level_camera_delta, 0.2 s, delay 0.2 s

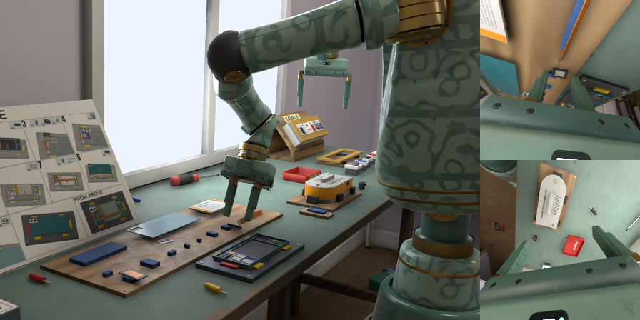R 229 158 1558, 0 100 0, -100 0 3, 110. L 13 373 1221, -20 90 -38, 90 3 -43, 41. Camera 415, 1 20 98, 100 -5 0

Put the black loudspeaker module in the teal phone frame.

R500500500 L498506497500500500500
